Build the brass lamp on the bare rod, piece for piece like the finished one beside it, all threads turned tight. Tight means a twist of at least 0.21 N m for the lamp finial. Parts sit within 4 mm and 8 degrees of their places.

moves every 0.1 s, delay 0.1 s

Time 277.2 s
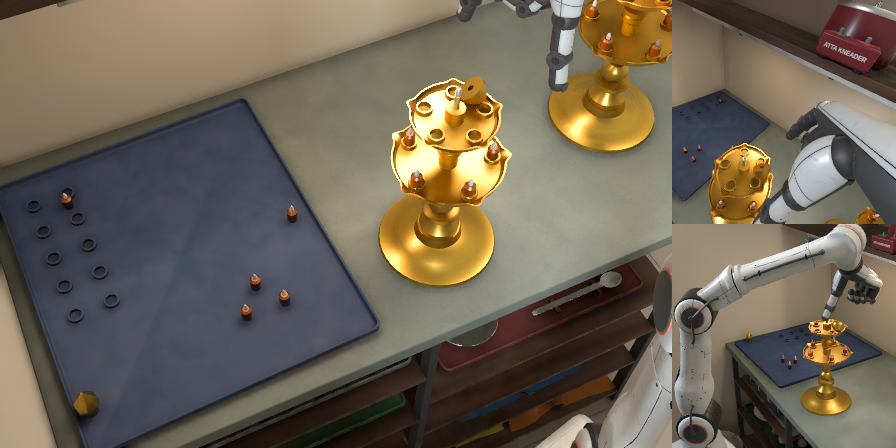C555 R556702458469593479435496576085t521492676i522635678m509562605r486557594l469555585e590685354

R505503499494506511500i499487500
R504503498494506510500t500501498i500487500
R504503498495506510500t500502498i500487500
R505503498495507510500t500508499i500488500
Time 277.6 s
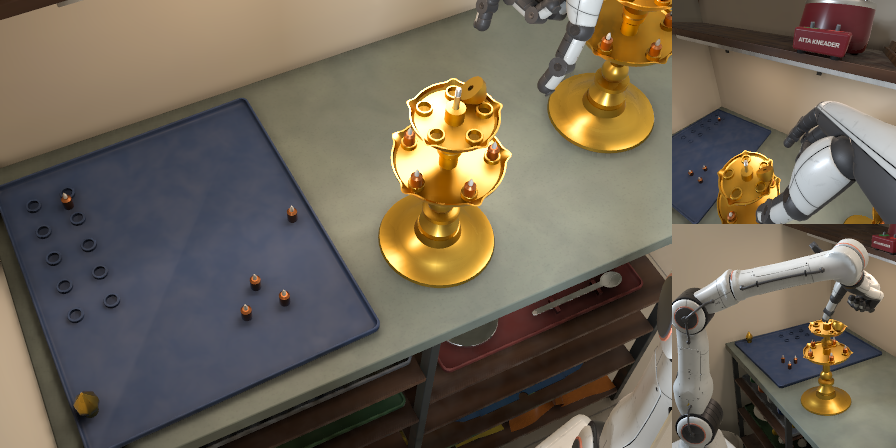C555 R557703457452584475444492582068t521500677i521617678m509562605r486557594l469555585e590685351

R505504499495507510500t500512500i500488500
R504504498495506510500t500513500i500489500
R504504498495506510500t500513500i500495500
R504504498494507510500t500512500i500496500
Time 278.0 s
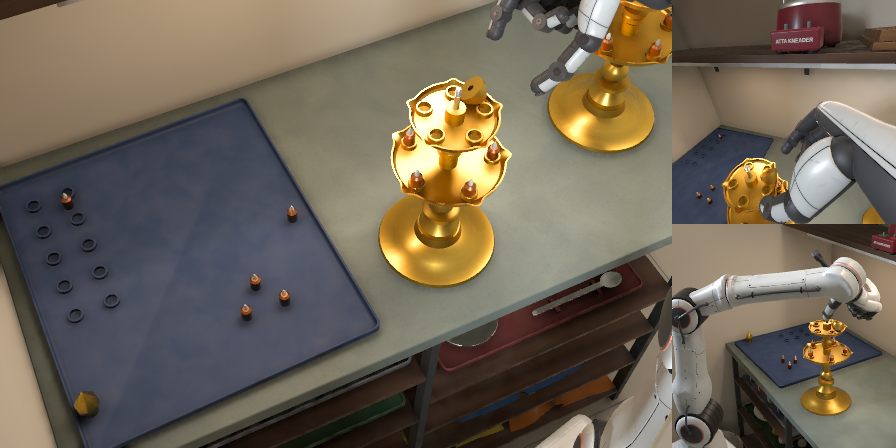C555 R558704457437574475454491588047t521514677i521603678m509562605r486557594l469555585e590685348

R504503498494507510500t500511500
R504504498495506510500t500511500
R504505498495506510500t500501500i500498500
R503504497495506511500t501505499i501492499m500500498r500500498l501500498
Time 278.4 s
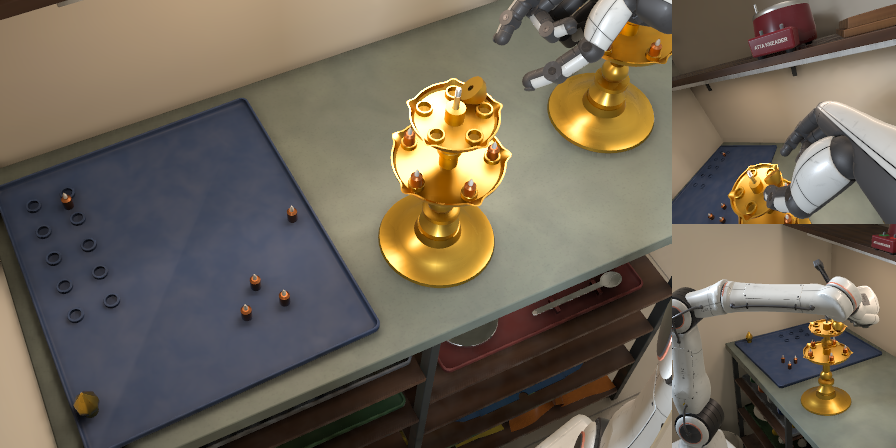C555 R560705456422559476466492594031t521528677i521600678m509562605r486557594l469555585e589685345

R503504497495507510500t500504500i500499500m499500500r500500501l501500500
R503505498494507510500t500505500i500497500r500501500l501500500
R502505498494506510500t500509499i500493499m500500497r500501497l500501497
R503505498495506510500t499500500i500502500m500500501r500500501l500501500
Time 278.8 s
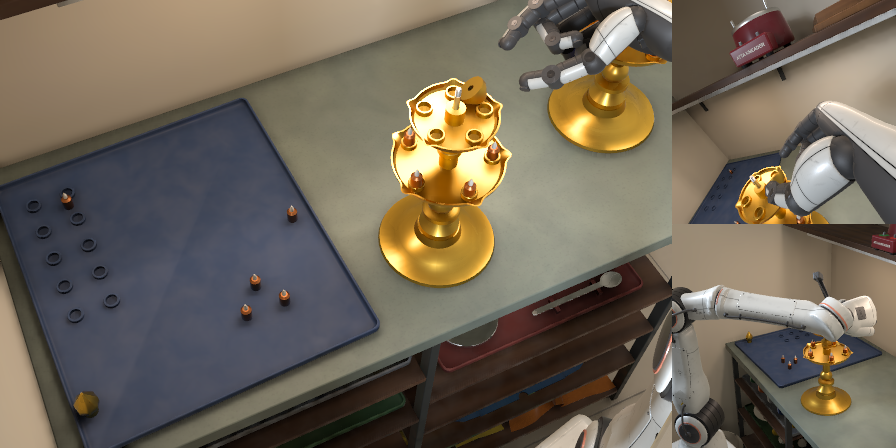C555 R560706455413545480475495597025t522532676i522597678m509562605r486558593l470555585e587685341

R503505498495506510500t500499500r500499501l500500501
R502505497495506510500t500497501i499506501
R501505497495507510500
R501505498495506510500
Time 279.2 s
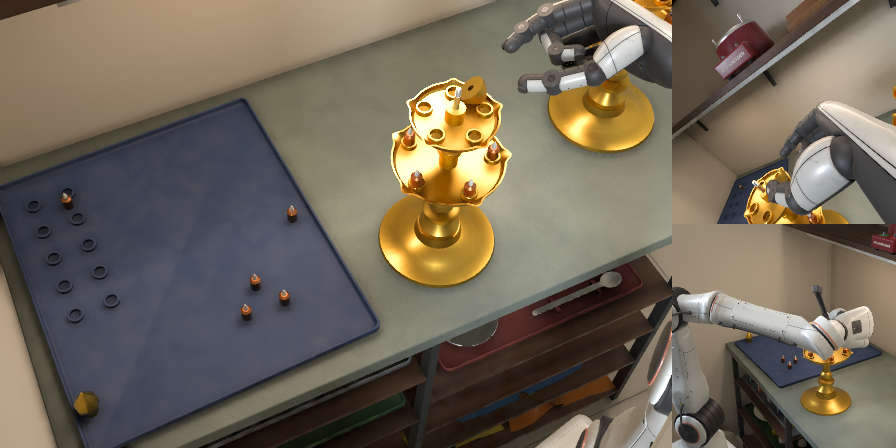C555 R561707455405529486485499599026t521533676i522599678m509562606r486557594l470556585e585686337

R501506498495506509500
R502510498495506508500
R501512496495506509500
R500514497495506510500
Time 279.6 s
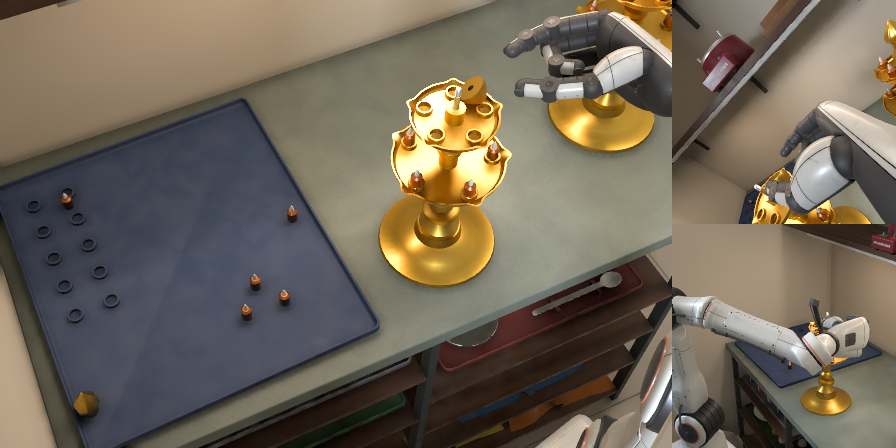C555 R561710454401515493494505600026t521533677i521600678m509562606r486557594l470556585e583686333

R498514498495506510500
R497513499495506509500
R497513499495505508500
R498508499497503505500
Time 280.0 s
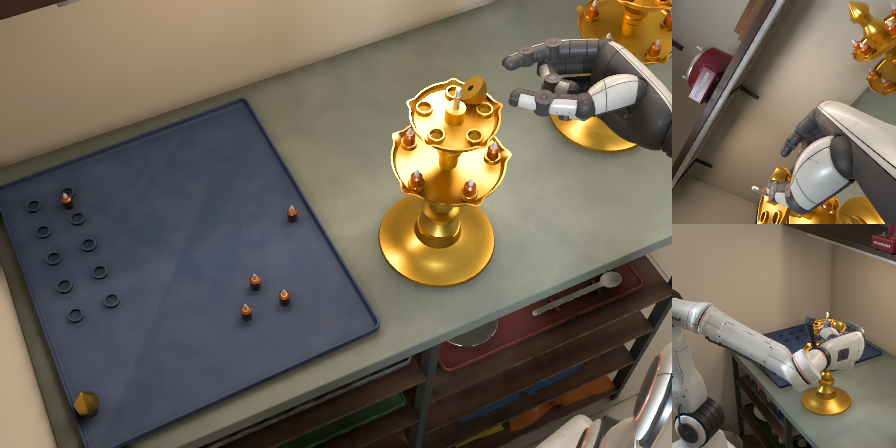C555 R560715454400500502502513599026t521533677i521600678m509562606r486557594l470556585e581687329

hold
hold
R495500500501501499500
R489501501
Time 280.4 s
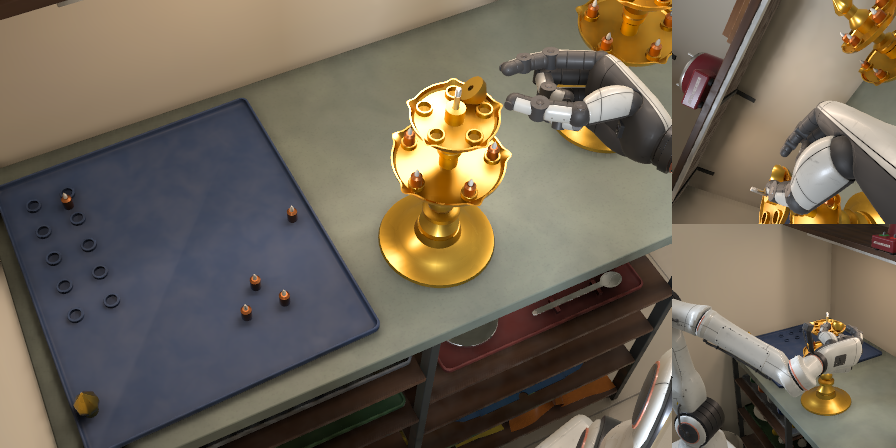C555 R559717454400497504504514599026t521533677i521600678m509562606r486557594l470556585e581687328

R485501501501502500500
R485502502502502500500
R486503501502502500500
R487504501501502500500
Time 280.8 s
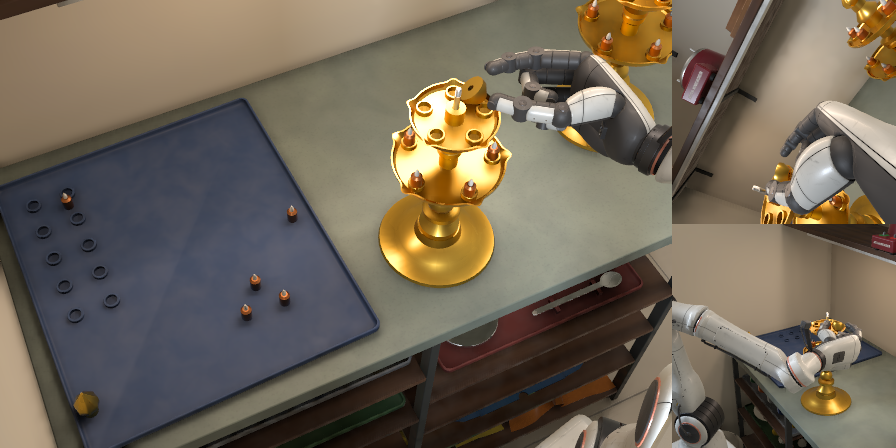C555 R553717455400497506506511599026t521533677i521600678m509562606r486557594l470556585e582688325

R489506501
R492507501
R497505500
hold
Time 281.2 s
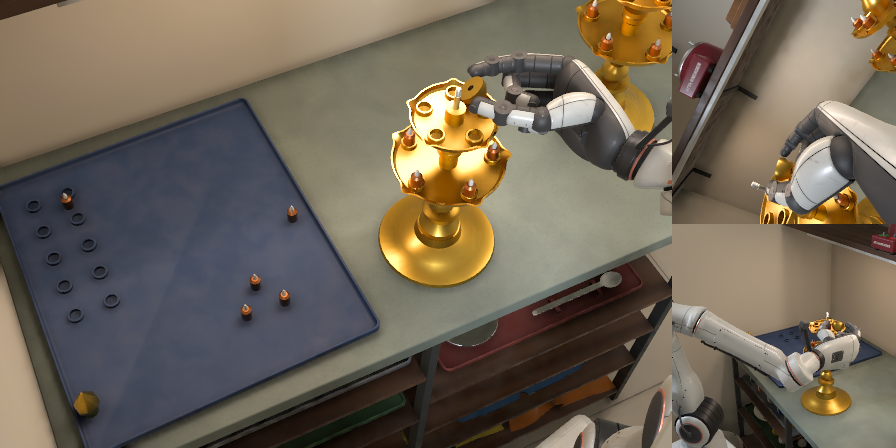C555 R549720455400497507507511599026t521533677i521600678m509562606r486557594l470556585e583688324

hold
hold
Rt500506500i500494500
hold
Rt500506500i500494500
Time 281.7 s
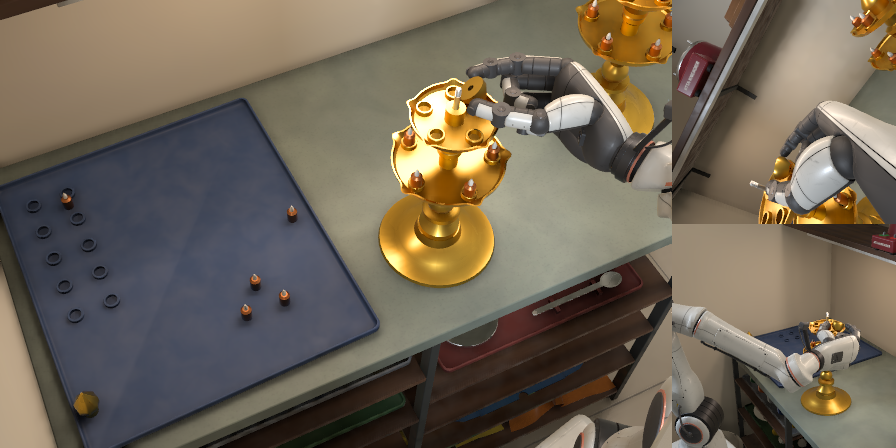C555 R549720455400497508507511599022t521536677i522597678m509562606r486557594l470556585e583688324

Rt500505500i500498500
Rt500504500
Rt499500500i500497499
Rt500506498i501489497m500500498r500500499l500500499
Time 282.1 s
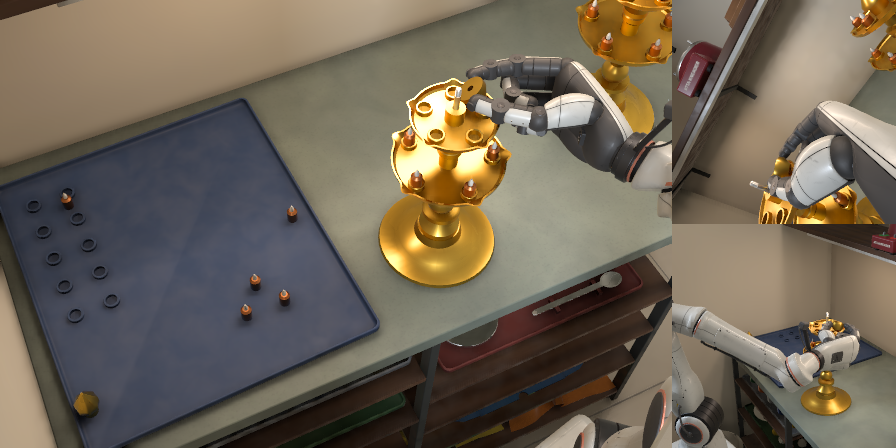C555 R549720455400497508507511599017t522541677i522595679m509562606r486557594l470556585e583688324

Rt501514496i502482495m500499495r500500496l501500496
Rt502520494i503479494
Rm500500495r500500496l501501496
Rm500500495r500500496l501501496
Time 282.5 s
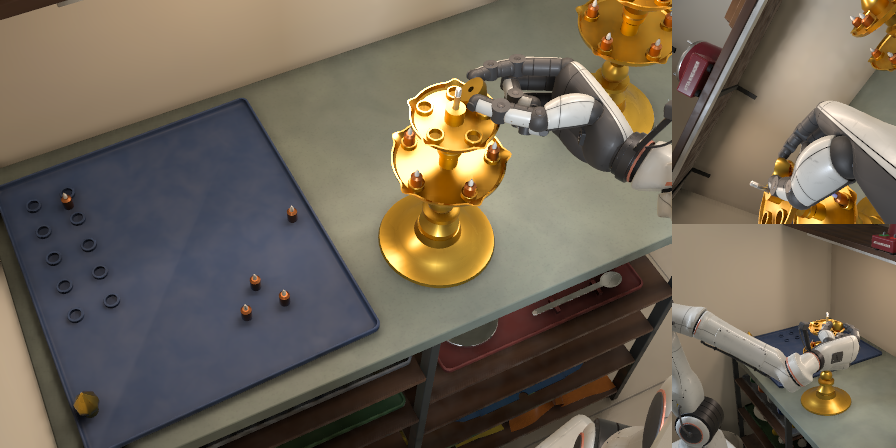C555 R549720455400497508507511599014t521541676i522592678m509561601r486557590l470556581e583688324

Rr500501496
Rm500500496r500501496l500501497
Rm500500496r500501496l500501497
hold
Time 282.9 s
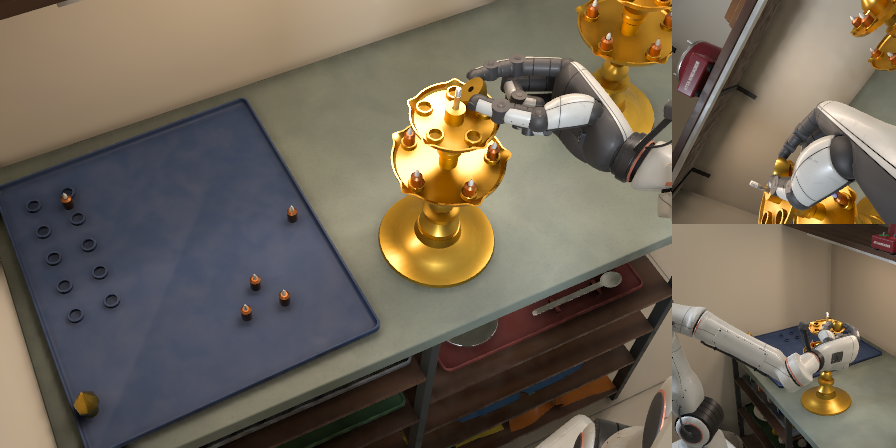C555 R549720455400497508507511599014t521541676i522592678m509561595r486557585l470557577e583688324

Rm500500496r500501497l500501497
hold
Rt501510498i501490498m500500499l500500499
Rt501500500i500499500m500500502r500499502l500499502
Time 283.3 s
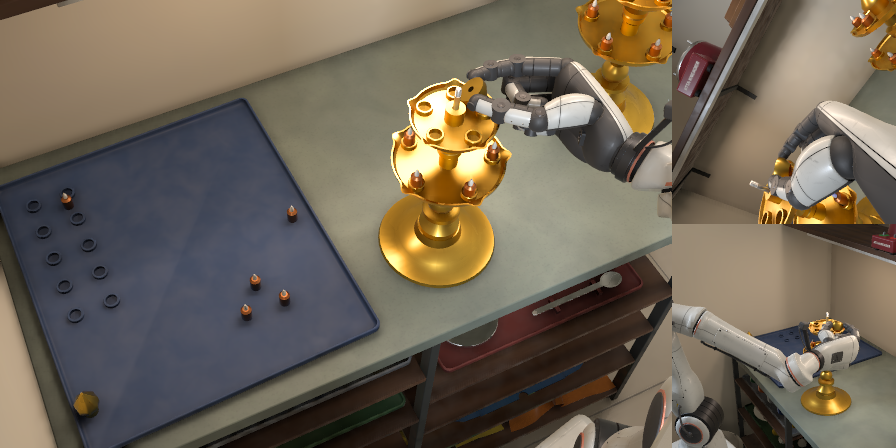C555 R549720455400497508507511599014t521541676i522592678m509561591r486558581l469559573e583688324

Rt500499500i500501500
Rt500498500i500501500
Rt500498500i500502500m500500501
Rt500498500i500502500
Rt500497500i500503500
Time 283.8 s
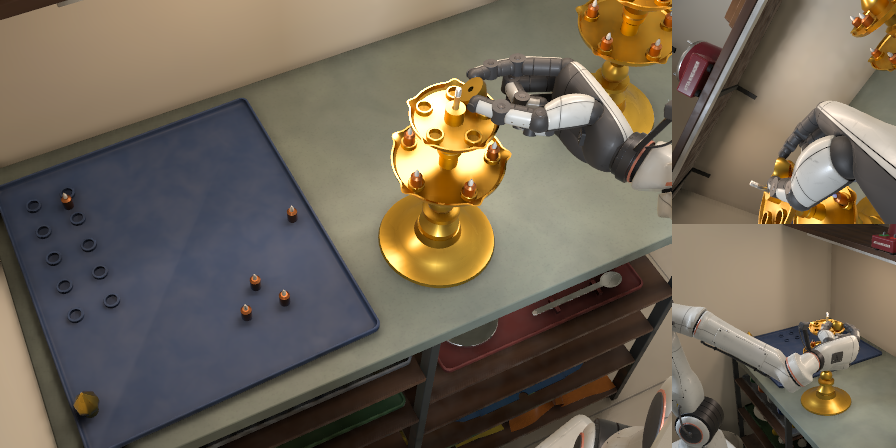C555 R549720455400497508507511599018t521539676i522595678m509561593r487557583l469558575e583688324

hold
Rt500497500m500500505r500499503l501500502
Rm500500508r500500506l500499502
R499500500i499501500m500500509r500499505l500499502
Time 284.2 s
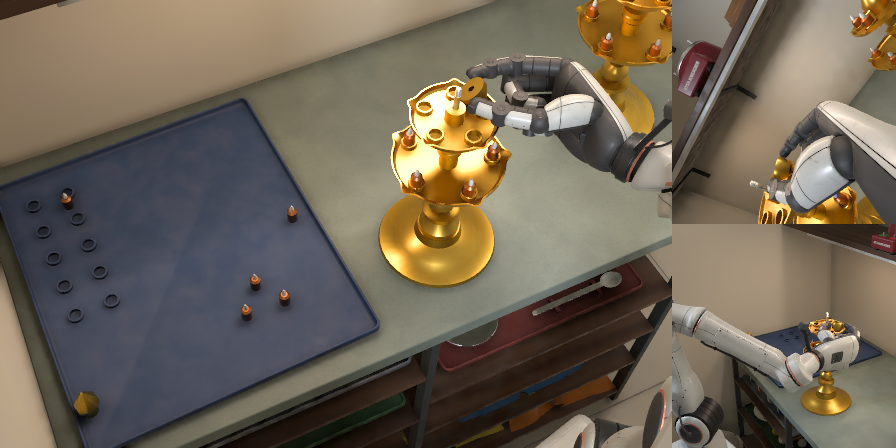C555 R549720455400497507507511599023t521535676i522598678m509561598r487556587l469557577e583688324

R498501501m500501506l500499502
R498502501t500505500i499494500m500501504r499501505l501499507
Ri500494500
Ri500493499
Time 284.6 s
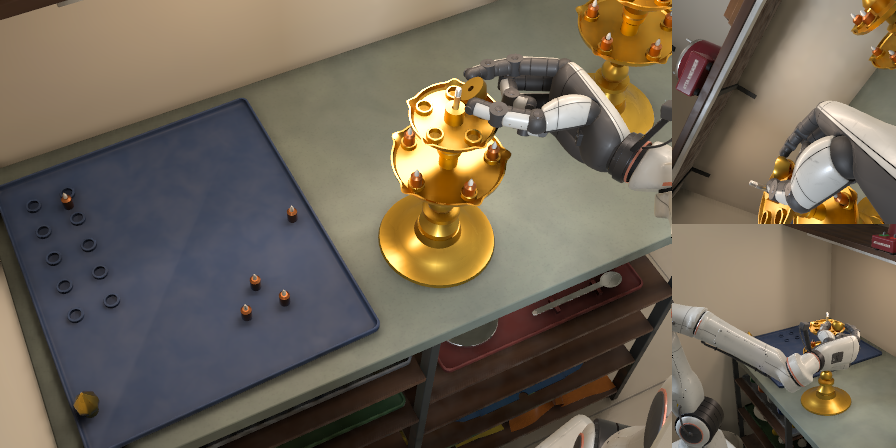C555 R549721456400497507507511599020t521537677i521595679m509562605r486557593l470556583e583688324

Rt500505500i500499499r500500501
hold
Rt500505499i500494499
Rt501511497i502486497m500500496r500500496l500500497
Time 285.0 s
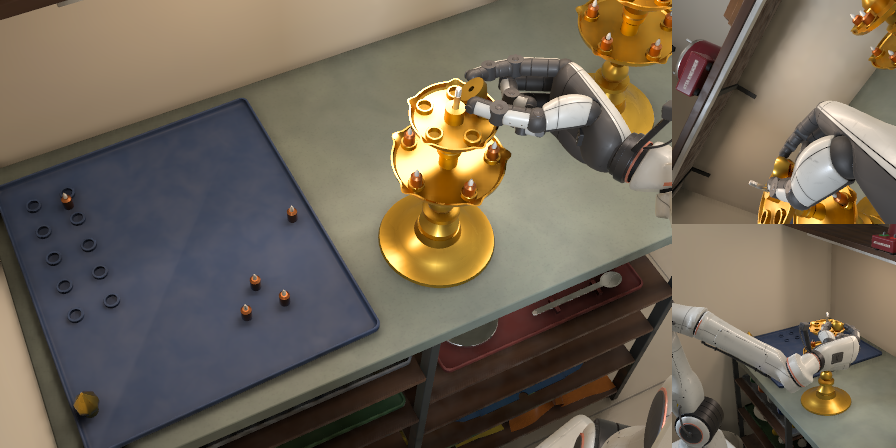C555 R549721455400497507507511599018t521538677i521594678m509562605r486557594l470556584e583688324

Rt502518495i503479495l501500496
Rt502520494i503480494m500500495r500500496l501501496
Rt502521494m500500495r500500496l501501496
Rr500500496
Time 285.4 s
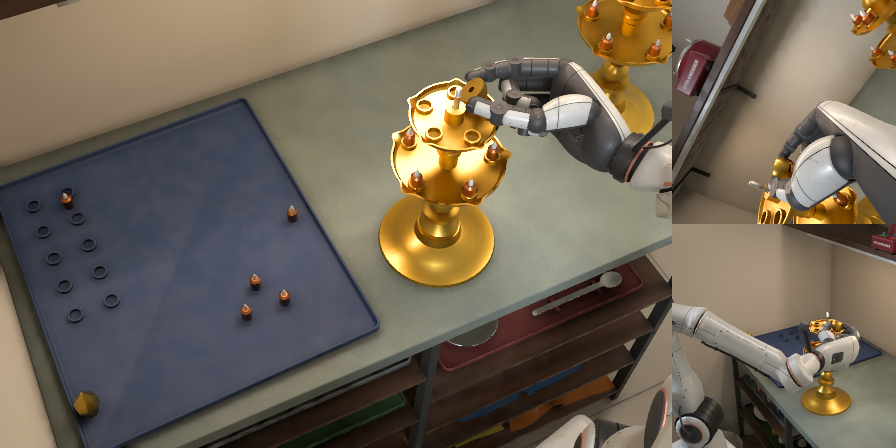C555 R549721456400497507507511599016t521539676i522592678m509562599r486557589l470557579e583688324

Rt502520495m500500496r500501496l500501497
Rm500500496r500501496l500501497
hold
Rm500500496r500501496l500501497
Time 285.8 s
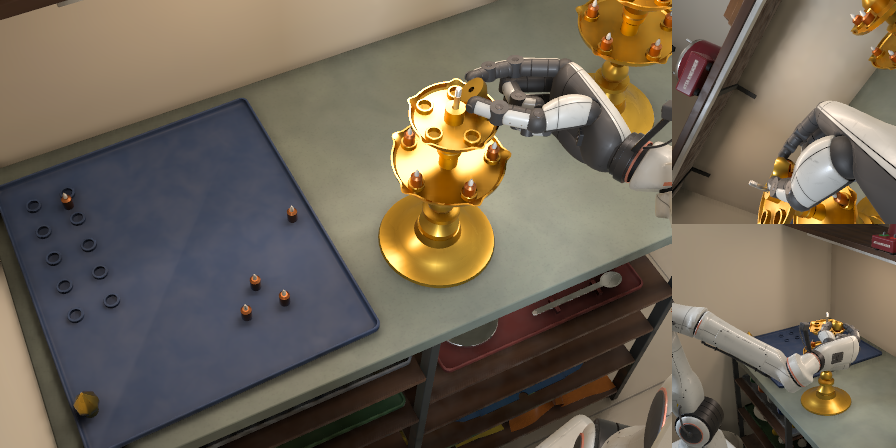C555 R549721456400497507507511599017t521539676i522592678m510562594r486558583l470558575e583688324

R499499500m500500496l500501497
R499498500
R500494500500500499500m500502498r499502498l500501499
R501488500
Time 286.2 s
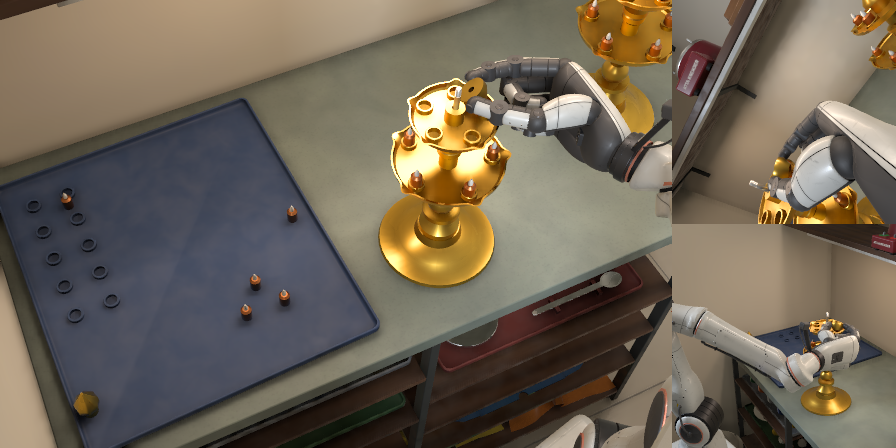C555 R549720456400497507507511599017t521539676i522592678m510563590r486559581l469559573e583688324

R502484500502499495500
R502482500504498489500t502514497i501487497m499500499r500502499
R501482501504498484500t503516496i502485496
R501482501504497483500t503519495i503483495
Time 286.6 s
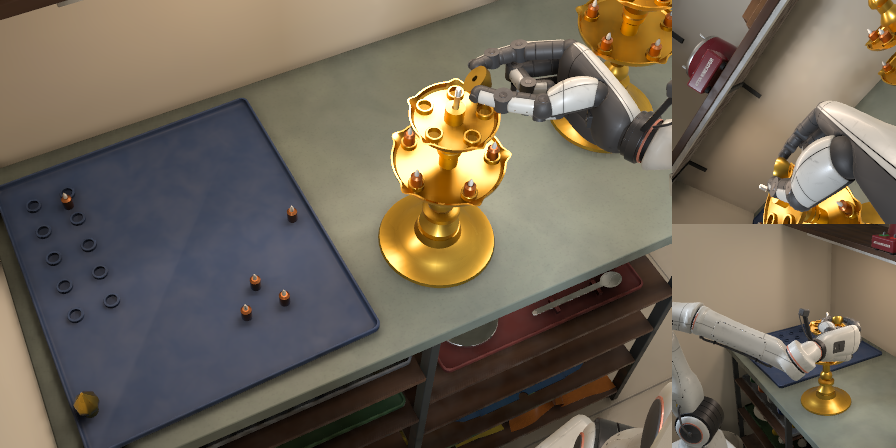C555 R549713456401516505505505600018t521539676i521592678m509564588r486561579l469560572e582689322

R500482500505497483500t502521495i503480495
R499482500505497483500
R498482499505497484500
R498486498505497485500t502519495i503480494
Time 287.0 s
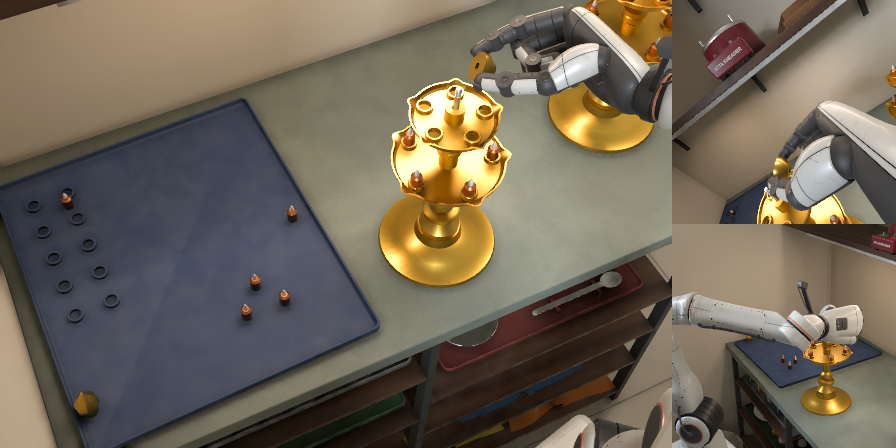C555 R549707455407537502501498600017t521540677i521592679m509564588r486561579l469560572e582689321

R497488498505497485500
R496490498505497485500
R496492498505497484500
R496492498504497483500
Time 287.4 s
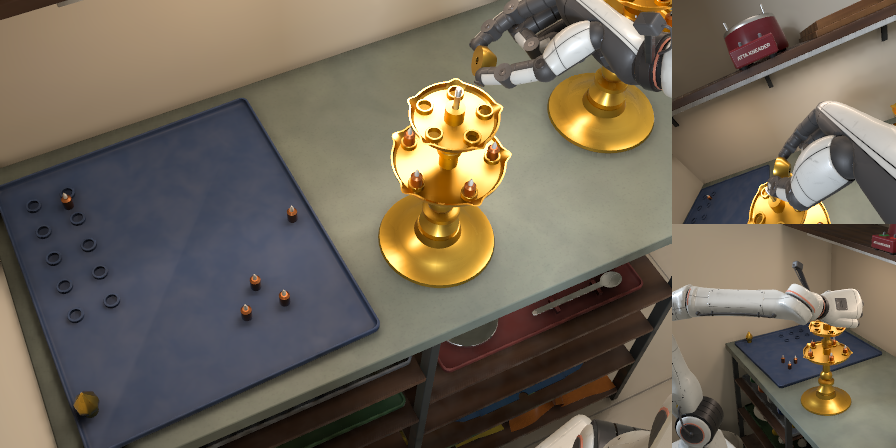C555 R548704454421561502494490599017t521540677i521592678m509564588r486561579l469560572e584689321

R496492498504497483500
R495493498505497483500
R495493498505497484500
R494493497505496484500
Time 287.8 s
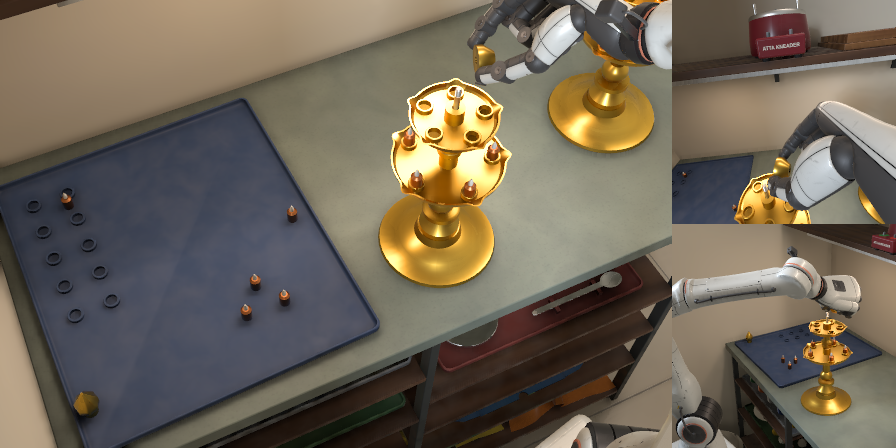C555 R547702453436577503488486598017t522540677i521592678m509564588r486561579l469560572e587689321

R494494497505496483500
R494494497505497483500
R494494497505497484500
R493495496505497484500
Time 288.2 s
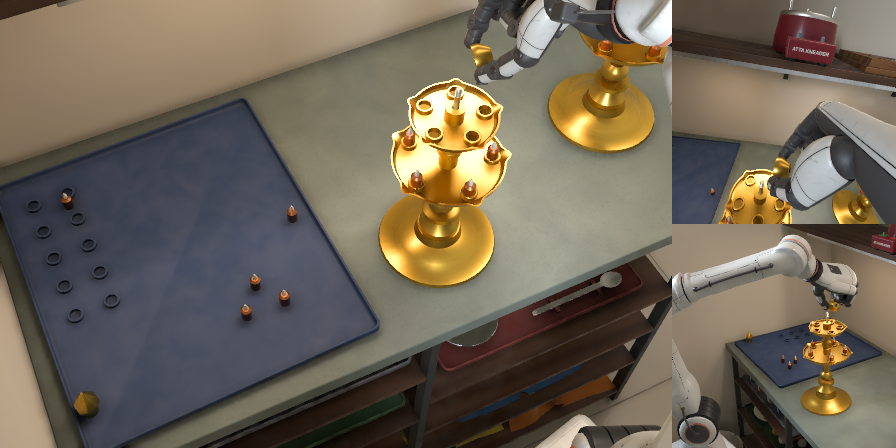C555 R546701452458591506479483596017t522540677i521592678m509564588r486561579l469560572e591689322

R493496496505497483500
R493496496505497483500
R493496496504496484500
R493496496504496484500
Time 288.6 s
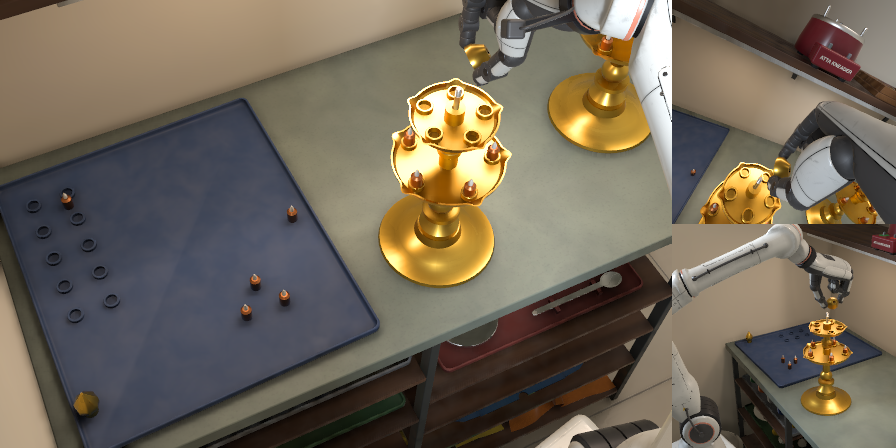C555 R544700451482598512470483594017t522540677i521592678m509564588r486561579l469560572e596688324

R493498497504497483500
R493499496505497483500
R493501496505496483500
R493502496504496484500
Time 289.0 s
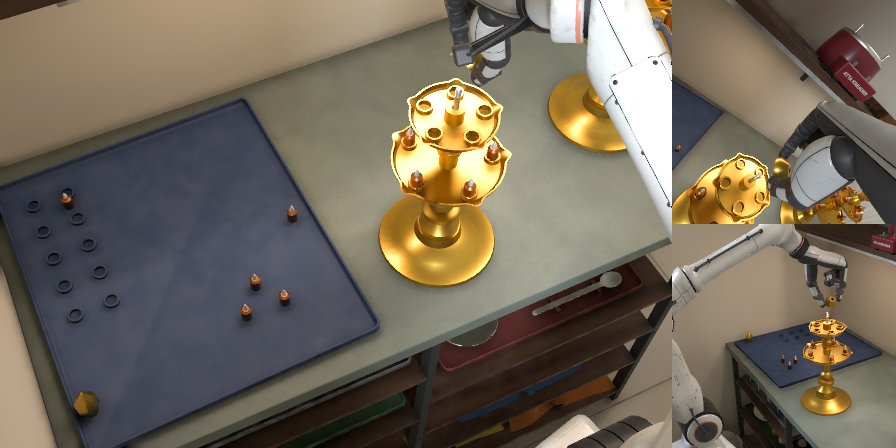C555 R542699450507598519461485591017t522540677i521592678m509564588r486561579l469560572e599688328

R493503496504497484500
R494504496504497483500
R494506497504497483500
R494507498504497483500
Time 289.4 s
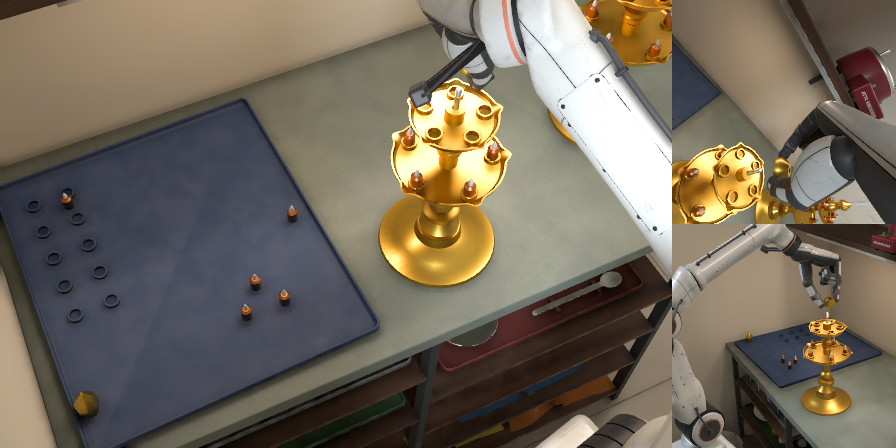C555 R541701448530592526454490588017t522540677i521592678m509564588r486561579l469560572e601687333

R495506497505496484500
R495506497505496484500
R495506497504497483500
R495508497504497483500
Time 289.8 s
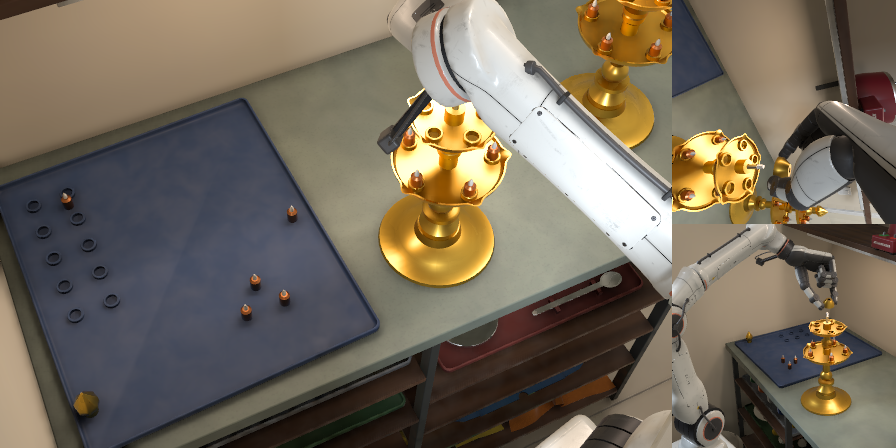C555 R539703448551579535448496585017t522540677i521592678m509564588r486561579l469560572e602687336

R497506498503498487500
R499502499
hold
hold
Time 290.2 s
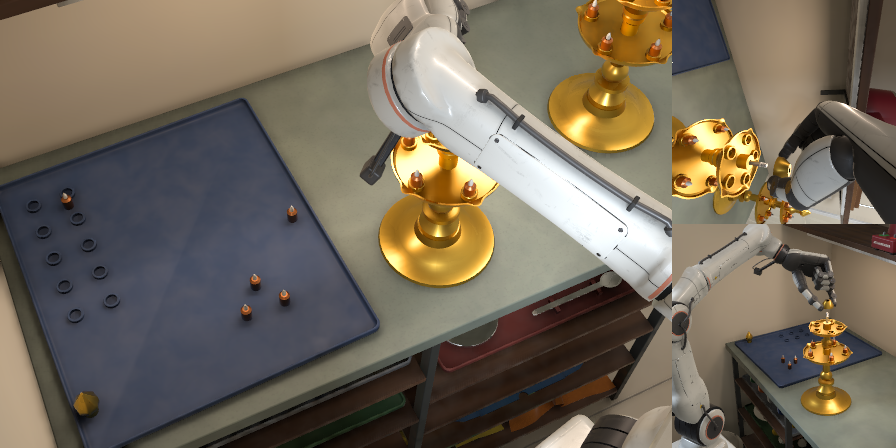C555 R539704447559571538446500584017t522540677i521592678m509564588r486561579l469560572e601686338

hold
hold
R500502499
R499505498
R498506497t500519495
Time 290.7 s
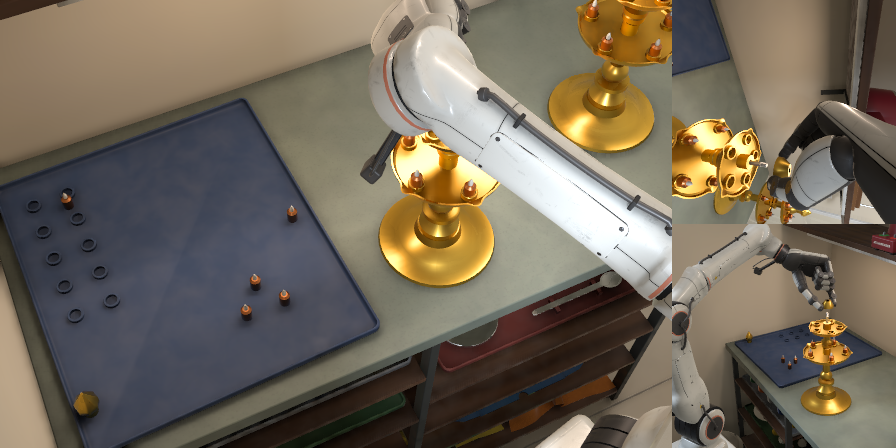C555 R539705447559571538446500584017t522540677i521592678m509564588r486561579l469560572e601686338

R499506497
R499505498
R499504498
R500504499
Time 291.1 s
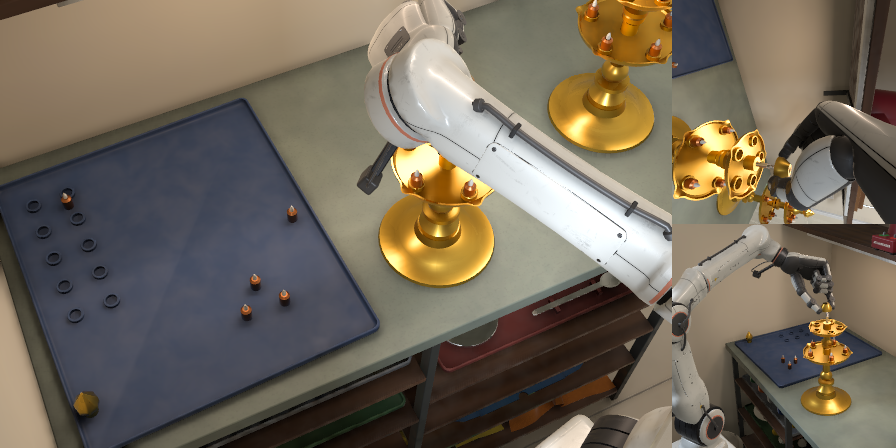C555 R538708446559571538446500584017t521540677i521592678m509564588r486561579l469560572e602687338

hold
R501501501
hold
R501501501
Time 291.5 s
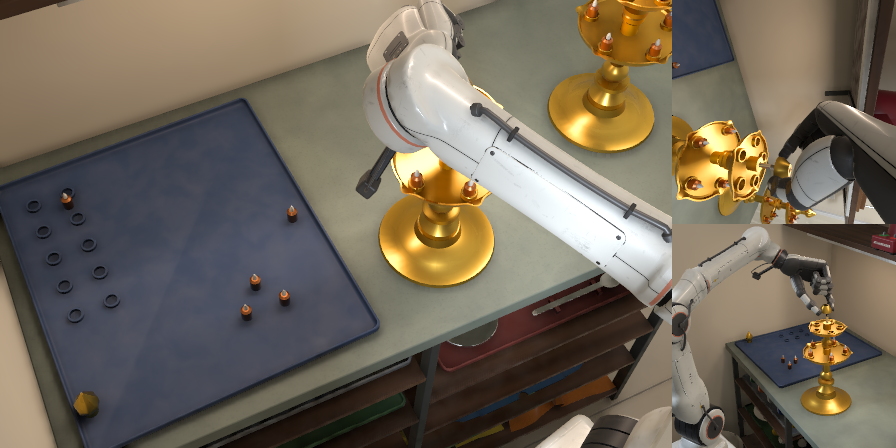C555 R538709446559571538446500584017t521540677i521592678m509564588r486561579l469560572e602687338

R502500501
R502500502
hold
R501501501
